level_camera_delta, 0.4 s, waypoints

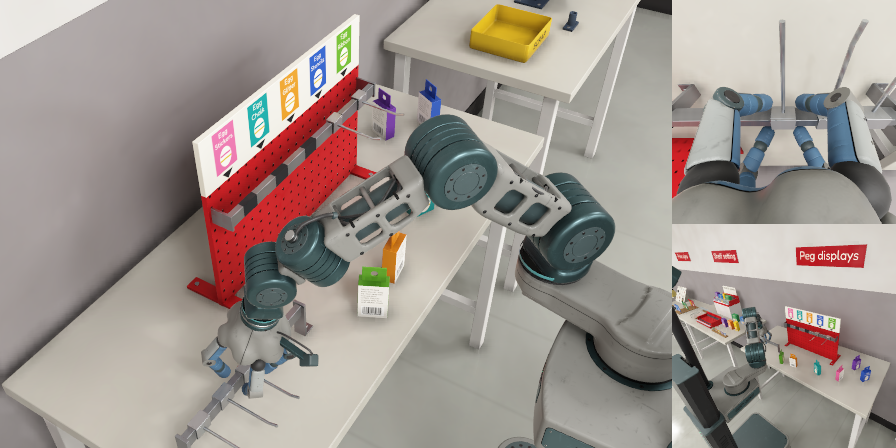R -151 996 749, -22 97 13, -95 -19 -24, 48, tips 0 -34 157, 34 0 158, 0 33 157, -33 0 157. Base. Camera 1073, 0 67 74, 100 0 0

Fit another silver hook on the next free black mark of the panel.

R500500500500500500480t500508499i489500498m500490498r509500498
